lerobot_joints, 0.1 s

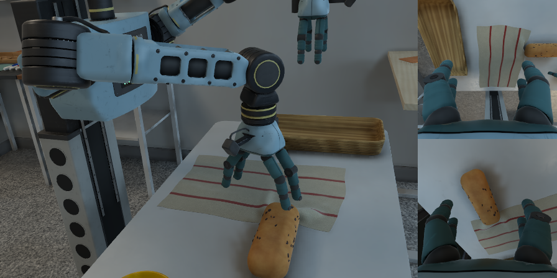R joints 114 47 -120 92 -74 78 60, 512 -254 157, -2 -1 -100, -94 35 1, 112, tips 19 -66 131, 19 66 131, -19 66 131, -19 -66 131. L joints 121 9 -111 52 -57 97 -51, 563 86 335, 0 0 -100, 0 -100 0, 112, tips 19 66 131, 19 -66 131, -19 -66 131, -19 66 131. Torso joints 632. Base. Camera 670 -853 530, -35 85 -40, 93 35 -9
{"right_j1.pos": 113.6, "right_j2.pos": 46.9, "right_j3.pos": -120.4, "right_j4.pos": 92.2, "right_j5.pos": -74.0, "right_j6.pos": 78.0, "right_j7.pos": 59.6, "right_grip.pos": 100, "right_thumb_x.pos": 18.6, "right_thumb_y.pos": -65.9, "right_thumb_z.pos": 131.1, "right_index_x.pos": 18.6, "right_index_y.pos": 65.8, "right_index_z.pos": 131.2, "right_middle_x.pos": -18.6, "right_middle_y.pos": 65.7, "right_middle_z.pos": 131.2, "right_ring_x.pos": -18.6, "right_ring_y.pos": -65.8, "right_ring_z.pos": 131.2, "left_j1.pos": 120.9, "left_j2.pos": 9.5, "left_j3.pos": -111.3, "left_j4.pos": 51.8, "left_j5.pos": -57.0, "left_j6.pos": 97.4, "left_j7.pos": -51.3, "left_grip.pos": 100, "left_thumb_x.pos": 18.6, "left_thumb_y.pos": 66.1, "left_thumb_z.pos": 131.0, "left_index_x.pos": 18.6, "left_index_y.pos": -66.1, "left_index_z.pos": 131.0, "left_middle_x.pos": -18.6, "left_middle_y.pos": -66.1, "left_middle_z.pos": 131.0, "left_ring_x.pos": -18.6, "left_ring_y.pos": 66.1, "left_ring_z.pos": 131.0, "t1.pos": 632.0, "forward.pos": 0.0, "left.pos": 0.0, "turn_left.pos": 0.0}

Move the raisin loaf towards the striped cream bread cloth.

{"right_j1.pos": 107.3, "right_j2.pos": 43.1, "right_j3.pos": -119.7, "right_j4.pos": 87.5, "right_j5.pos": -76.2, "right_j6.pos": 73.1, "right_j7.pos": 44.5, "right_grip.pos": 100, "right_thumb_x.pos": 18.6, "right_thumb_y.pos": -65.8, "right_thumb_z.pos": 131.2, "right_index_x.pos": 18.6, "right_index_y.pos": 65.7, "right_index_z.pos": 131.2, "right_middle_x.pos": -18.6, "right_middle_y.pos": 65.7, "right_middle_z.pos": 131.2, "right_ring_x.pos": -18.6, "right_ring_y.pos": -65.7, "right_ring_z.pos": 131.2, "left_j1.pos": 120.9, "left_j2.pos": 9.5, "left_j3.pos": -111.3, "left_j4.pos": 51.8, "left_j5.pos": -57.0, "left_j6.pos": 97.5, "left_j7.pos": -51.3, "left_grip.pos": 100, "left_thumb_x.pos": 18.6, "left_thumb_y.pos": 66.1, "left_thumb_z.pos": 131.0, "left_index_x.pos": 18.6, "left_index_y.pos": -66.1, "left_index_z.pos": 131.0, "left_middle_x.pos": -18.6, "left_middle_y.pos": -66.1, "left_middle_z.pos": 131.0, "left_ring_x.pos": -18.6, "left_ring_y.pos": 66.1, "left_ring_z.pos": 131.0, "t1.pos": 632.0, "forward.pos": 0.1, "left.pos": -0.1, "turn_left.pos": 0.0}
